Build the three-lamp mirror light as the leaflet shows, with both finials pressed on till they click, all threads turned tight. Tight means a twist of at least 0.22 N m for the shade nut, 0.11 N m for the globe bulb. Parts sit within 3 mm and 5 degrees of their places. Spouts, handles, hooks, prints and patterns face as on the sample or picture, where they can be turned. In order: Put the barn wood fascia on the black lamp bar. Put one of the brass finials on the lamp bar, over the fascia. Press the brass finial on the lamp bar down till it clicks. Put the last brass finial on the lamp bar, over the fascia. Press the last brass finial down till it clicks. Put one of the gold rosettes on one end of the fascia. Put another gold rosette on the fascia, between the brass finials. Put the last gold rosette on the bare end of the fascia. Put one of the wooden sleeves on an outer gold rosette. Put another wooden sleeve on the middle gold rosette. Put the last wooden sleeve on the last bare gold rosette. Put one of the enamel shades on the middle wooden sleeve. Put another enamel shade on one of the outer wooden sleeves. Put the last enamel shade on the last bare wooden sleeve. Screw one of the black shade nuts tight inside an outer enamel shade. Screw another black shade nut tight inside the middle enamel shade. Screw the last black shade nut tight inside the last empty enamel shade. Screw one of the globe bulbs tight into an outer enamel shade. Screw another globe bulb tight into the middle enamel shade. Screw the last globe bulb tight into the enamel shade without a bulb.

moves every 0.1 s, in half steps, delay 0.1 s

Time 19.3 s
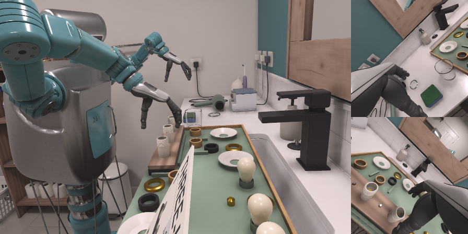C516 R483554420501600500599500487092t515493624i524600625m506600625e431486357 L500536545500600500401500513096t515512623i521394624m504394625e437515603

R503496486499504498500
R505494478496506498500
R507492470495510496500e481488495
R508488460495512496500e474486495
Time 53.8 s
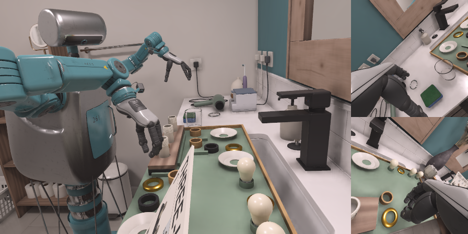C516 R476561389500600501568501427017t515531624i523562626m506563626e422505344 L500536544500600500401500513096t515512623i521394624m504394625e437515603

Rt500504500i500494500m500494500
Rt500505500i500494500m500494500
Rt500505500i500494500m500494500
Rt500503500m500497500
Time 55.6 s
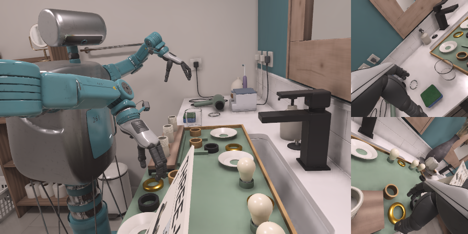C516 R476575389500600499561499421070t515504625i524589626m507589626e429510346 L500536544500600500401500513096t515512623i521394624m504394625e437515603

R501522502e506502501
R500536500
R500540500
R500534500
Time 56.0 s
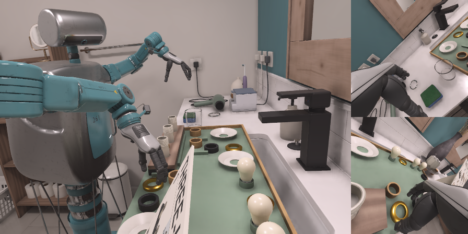C516 R476579389500600501561501421070t515504625i524589626m507589626e429511346 L500536544500600500401500513096t515512623i521394624m504394625e437515603

R500524500
hold
R498504501
hold
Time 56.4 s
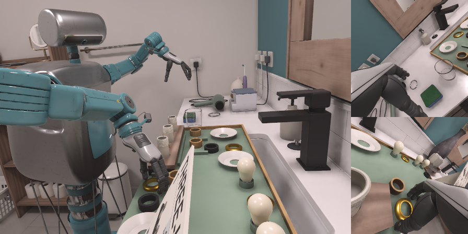C516 R476585389500600501561500420070t515504625i524589626m507589626e431514346 L500536544500600500401500513096t515512623i521394624m504394625e437515603

hold
Rt500504500i500497500m500495500
hold
Ri500497500
Rt500503500i500497500m500495500
Rt500503500i500496500m500495500
Rt500503500i500496500m500495500
Rt500504500i500496500m500495500
Ri500496500m500495500
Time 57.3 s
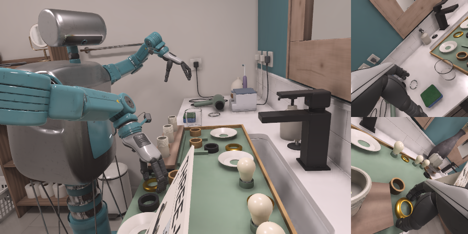C516 R476585389500600500561500421058t516510625i524582626m507584626e431514346 L500536544500600500401500513096t515512623i521394624m504394625e437515603

Rt499503500i500495500m500495500
Rt499499500i500500499m500494500
hold
Ri500501500m500494500
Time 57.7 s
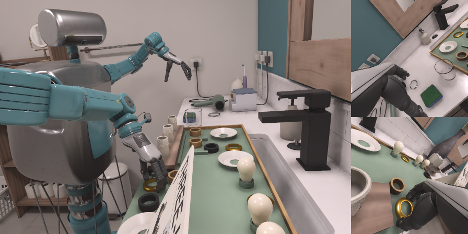C516 R476585389500600500561500421055t515511625i524580625m507580626e431514346 L500536544500600500401500513096t515512623i521394624m504394625e437515603

Rt500505499i500497500m500498499
Rt501511499i499494500m500496498
Rt501515498i499493499m500494498
Rt501513499
R502494499t501514499i500492500m499492499
R502482499
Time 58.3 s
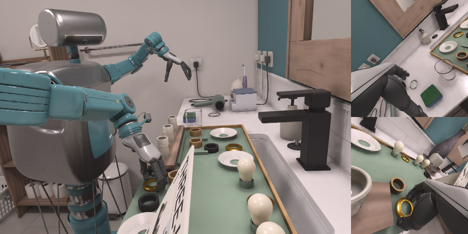C516 R476585389500600501561501421052t515513624i524579625m507579625e431514346 L500536544500600500401500513096t515512623i521394624m504394625e437515603

R500460500
R500436500t501512499i499492499m500492499
R500414500t500509499i499493499m500493499e478460499
R500404500t500507498i500493499m500493499e478452502
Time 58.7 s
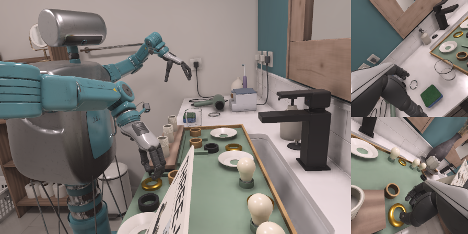C516 R476574389500600501561501420028t516527623i523570625m506570624e428511346 L500536544500600500401500513096t515512623i521394624m504394625e437515603

R500422504t499498501i501498500m501499501e487462506
R502462503t499498502i501498501m501498502e498484504
Ri500498501m500498502
Rt500503501i500497501m500496501
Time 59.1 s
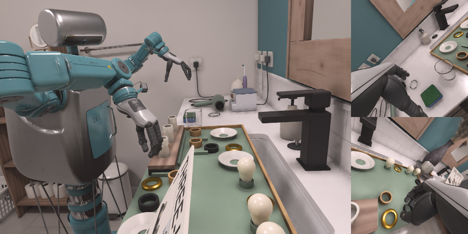C516 R476561390500600501561501420023t515528624i524565625m507566625e425503346 L500536544500600500401500513096t515512623i521394624m504394625e437515603

R500500500t500505500i500495500m500494500 L500500500
Rt500506500i500494500m500494500
Rt500505500i500494500m500494500
Rt500505500i500494500m500494500
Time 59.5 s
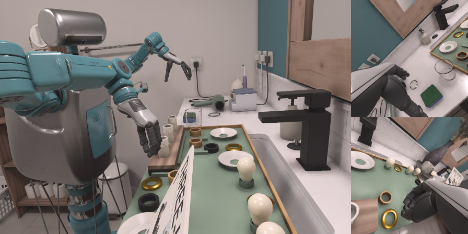C516 R476561390500600501561501421011t515533625i524559626m506559626e425503346 L500536544500600500401500513096t515512623i521394624m504394625e437515603

Rt500505500i500494500m500494500
Rt500501500i500497500m500499500
R498508501t500493499i500508499m500509499
R497520502t500487500i500516500m500515499
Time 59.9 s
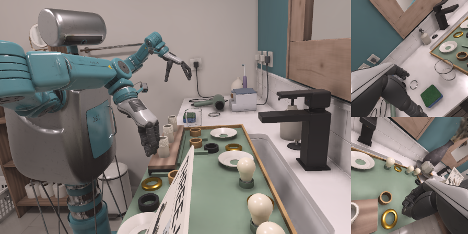C516 R476561390500600501561501420002t516537625i524554626m507555626e425503346 L500536544500600500401500513096t515512623i521394624m504394625e437515603

R494540501t500483500i500519500m500518500
R492558502t500482500i500519500m500518500
R494556501t500482500i500518500m500518500
R498540501t500486500i500514500m500514500
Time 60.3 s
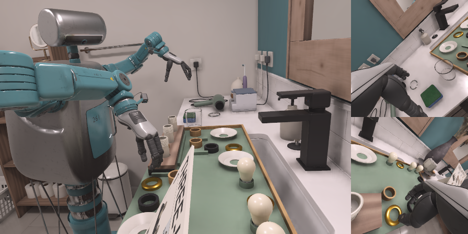C516 R475571390500600501561501421045t515517625i524577626m507577625e427507346 L500536544500600500401500513096t515512623i521394624m504394625e437515603

R500522500
hold
hold
hold
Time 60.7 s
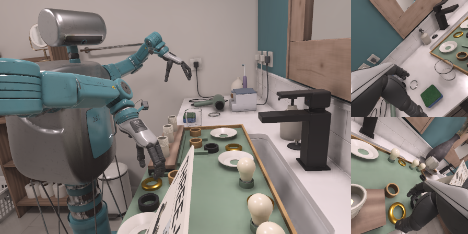C516 R475575390500600501561501421067t515506625i524588626m507588625e429509346 L500536544500600500401500513096t515512623i521394624m504394625e437515603

R500500500
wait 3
R501500497
hold
R500500500
hold
R501504502497500499500
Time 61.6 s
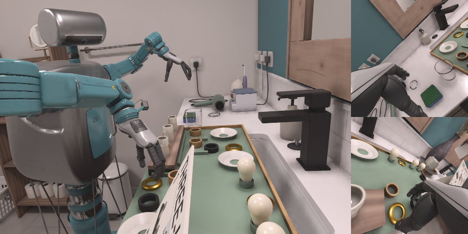C516 R475575390500600501561501420067t515506625i524588626m507588625e428510346 L500536544500600500401500513096t515512623i521394624m504394625e437515603

R501514502
R499526503e513502506
R498538501
R500540500
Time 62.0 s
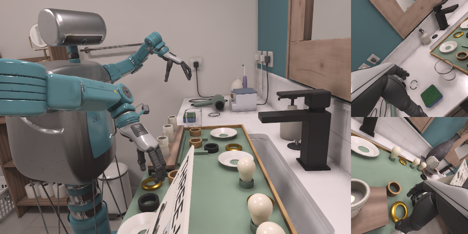C516 R475579390500600499561499420067t515506625i524588626m507588625e430510347 L500536544500600500401500513096t515512623i521394624m504394625e437515603

R500532500
R500522500
hold
hold
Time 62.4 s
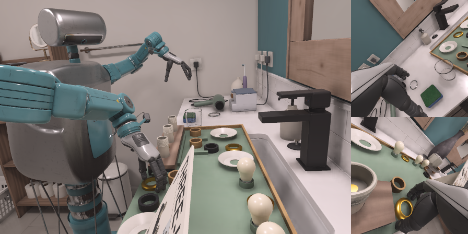C516 R475585390500600499561499420067t515506625i524588626m507588625e432513347 L500536544500600500401500513096t515512623i521394624m504394625e437515603

hold
Rt500504500i500497500m500496500
Rt500505500i500496500m500495500
Ri500496500
Rt500504500i500496500m500495500
Rt500504500i500496500m500495500
Rt500504500i500495500m500495500
Rt500504500i500495500m500495500
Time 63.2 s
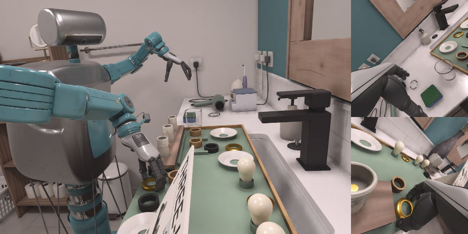C516 R475585390500600499561499420056t515510625i524581626m507581625e432513347 L500536544500600500401500513096t515512623i521394624m504394625e437515603

Rt500499500i500495500m500499500
Rt500504500i500499500m500498500
Rt500510499i499497499m500496499
Rt501515498i499495499m500494498
hold
R500498500t501515499i499493500m500493499
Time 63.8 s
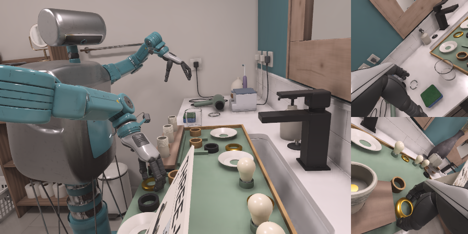C516 R475585390500600500561500420052t515512624i524579625m507579625e432513347 L500536544500600500401500513096t515512623i521394624m504394625e437515603

R500486500i499492499
R500468500
R500442500
R500420500e480460498 Le499500498
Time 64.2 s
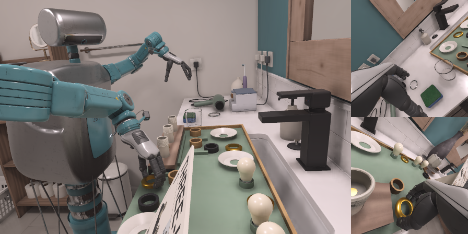C516 R475582390500600500561500420051t515512625i524579625m507579625e431512347 L500536544500600500401500513096t515512623i521394624m504394625e437515603

R501406502
R501406509
R506418529500502500500
R510436555
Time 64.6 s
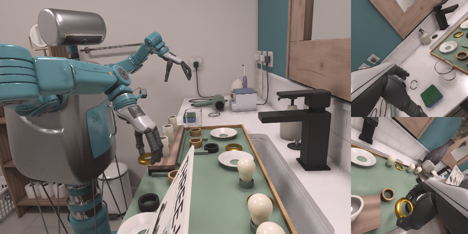C516 R475563391500600500561499420051t515512625i524578625m507578625e427504347 L500536544500600500401500513096t515512623i521394624m504394625e437515603

R515462582e567438567
R519484599e576432589
R520496605e578446600
R520500605e572464601
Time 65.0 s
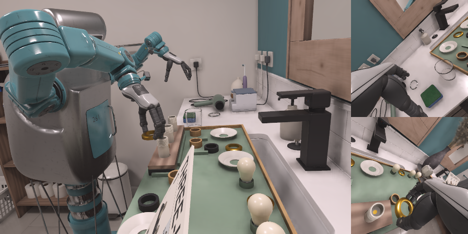C516 R478554407500600499560499420051t515512625i524578625m507578625e440491360 L500536544500600500401500513096t515512623i521394624m504394625e437515603

R521500607e563472607
R519500608e548466612
R518500606e539476610
R520500605500500500500e535490606
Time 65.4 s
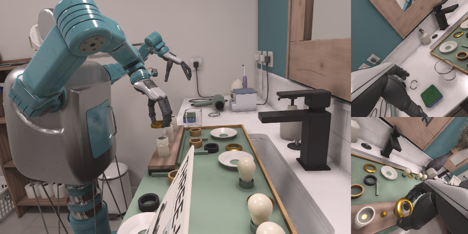C516 R482554429500600499560499420051t515512625i524578625m507578625e453483383 L500536544500600500401500513096t515512623i521394624m504394625e437515603

R520502605
R520502605
R520502605
R519504603e528544588
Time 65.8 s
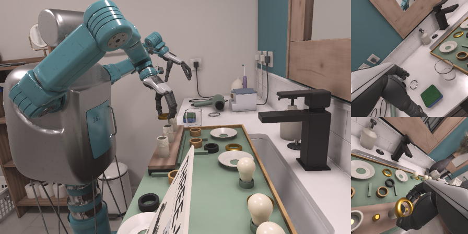C516 R487554452500600499560499420051t515512625i524578625m507578625e460483406 L500536544500600500401500513096t515512623i521394624m504394625e437515603

R517512596502500499500e531564577
R515520578e524564565
R510524550e515548543
R506520525e509532523
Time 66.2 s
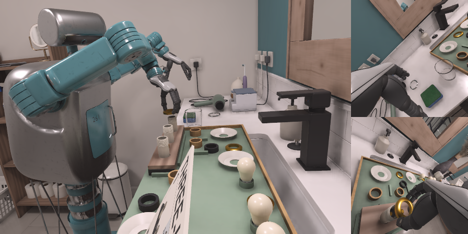C516 R490557472500600499559499420051t515512625i524578625m507578625e465494423 L500536544500600500401500513096t515512623i521394624m504394625e437515603

R501510506
R500504500
Rt500515498i500494499
hold
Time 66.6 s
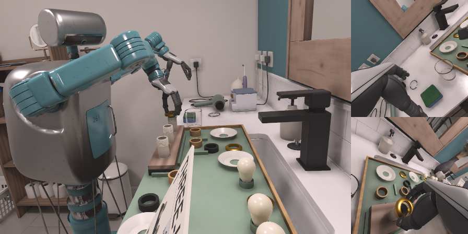C516 R491559475500600499559499420051t515512625i524578625m507578625e467498426 L500536544500600500401500513096t515512623i521394624m504394625e437515603

hold
R501506497502500503500
R501512497503500505500
R501514497
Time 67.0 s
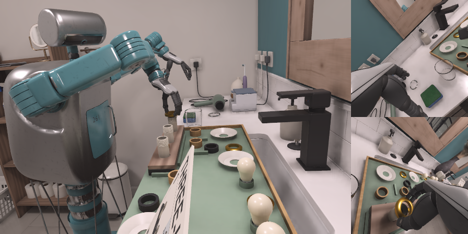C516 R491560475500600500560500420051t515512625i524579625m507579625e467499425 L500536544500600500401500513096t515512623i521394624m504394625e437515603

R501516497
R500524500
R500532500e509530499
R500538500e512544497
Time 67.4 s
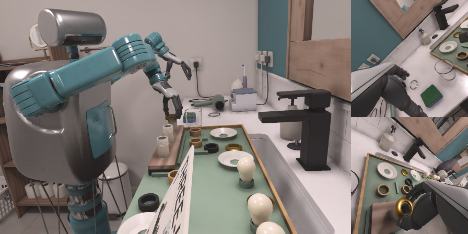C516 R491564475498600501560502420051t515512625i524579625m507579625e468501425 L500536544500600500401500513096t515512623i521394624m504394625e437515603

R500542500e511544498
R500542500e509544499
R498536501e507540500
R500526500e504528500
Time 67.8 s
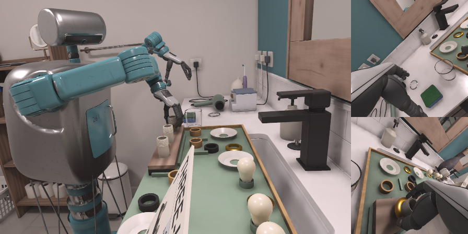C516 R491572475498600501560502420051t515512624i524579625m507579625e470510425 L500536544500600500401500513096t515512623i521394624m504394625e437515603

R500516500
hold
R500502500
hold
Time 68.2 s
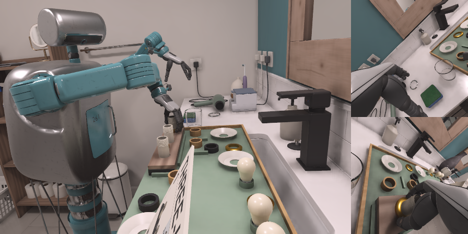C516 R491576475498600501559502420051t515512624i524579625m507579625e470514425 L500536544500600500401500513096t515512623i521394624m504394625e437515603

hold
Rt501509499i499496500m500495499
R500500500500498500500t500502500i500499500m500499500
Rt500499500i500501500m500501500
R500498500t500499500i500502500m500502500
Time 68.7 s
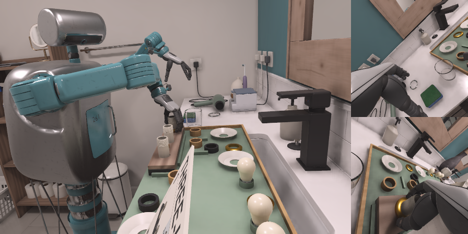C516 R491576475498600500560501420053t515511624i524579625m507579625e470514425 L500536544500600500401500513096t515512623i521394624m504394625e437515603

R500488500t500499500i500502500m500502500
R500472500t500498500i500503500m500503500
R500444500t500494500i500507500m500507500
R500420500i500508500m500508500e491450494
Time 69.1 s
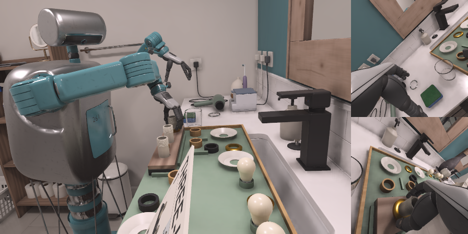C516 R491572475498600500560501420058t515509625i524582625m507582625e470513424 L500536544500600500401500513096t515512623i521394624m504394625e437515603

R502406499e485430498
R505408497e477422498
R530436477e484444482
R561474453e497480462
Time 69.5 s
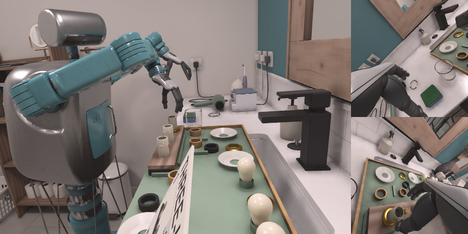C516 R492553474498600501560501420070t515504625i524589625m507589625e467499423 L500536544500600500401500513096t515512623i521394624m504394625e437515603

R580506439e506506452
R583526437e510518459
R586536438499500498500e507520463
R583534437e504514469
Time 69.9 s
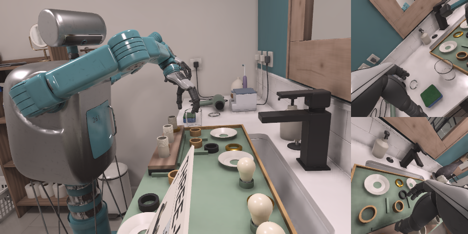C516 R509555462498600501560502420070t515504625i524589625m507589625e468499415 L500536544500600500401500513096t515512623i521394624m504394625e437515603

R581538436e507524472
R585538436501500497500
R584540439
R581540441
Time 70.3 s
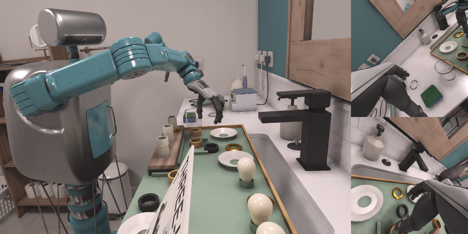C516 R526563448499600501560501420070t515504625i524589625m507589625e469504409 L500536544500600500401500513096t515512623i521394624m504394625e437515603

R574544445
R565546453
R542540469
R520530487500500496500
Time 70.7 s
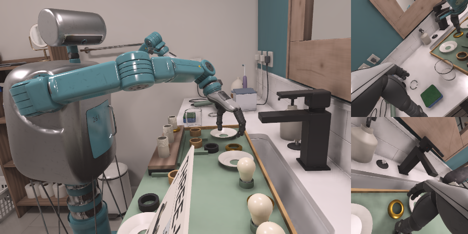C516 R541572437498600501560501420070t515504625i524589625m507589625e471512409 L500536544500600500401500513096t515512623i521394624m504394625e437515603

R507516496
R502506499499500498500
hold
hold
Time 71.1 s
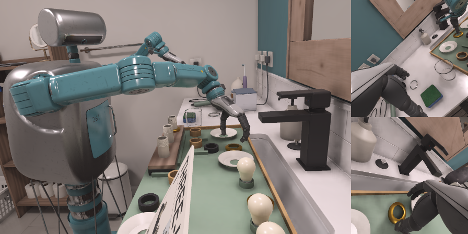C516 R543575436500600500560500420070t515504625i524589625m507589625e471515409 L500536544500600500401500513096t515512623i521394624m504394625e437515603

hold
hold
hold
R499500503
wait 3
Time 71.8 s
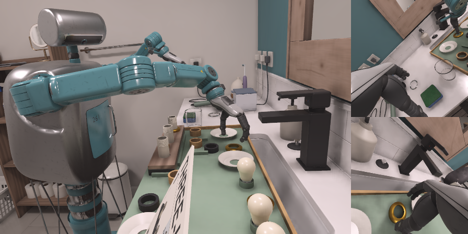C516 R543575436500600500560500420070t515504625i524589625m507589625e471515409 L500536544500600500401500513096t515512623i521394624m504394625e437515603

R500512500
R500524500
R500536500
R500540500
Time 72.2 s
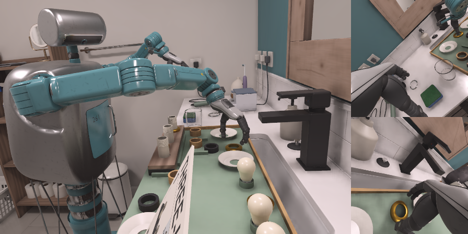C516 R543578436500600500560500420070t515504625i524589625m507589625e472517410 L500536544500600500401500513096t515512623i521394624m504394625e437515603

R500534500
R500524500500498500500
hold
R500504500
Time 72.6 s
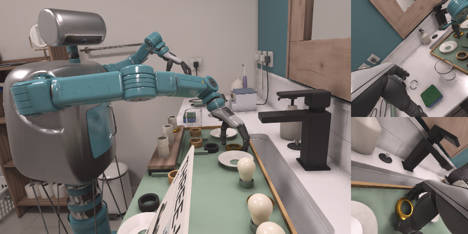C516 R543585436500600500561500421070t515504625i524589625m507589625e472521410 L500536544500600500401500513096t515512623i521394624m504394625e437515603

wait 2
Rt500505500i500494500m500495500
hold
Rt500505500i500494500
Rt500504500i500495500m500495500
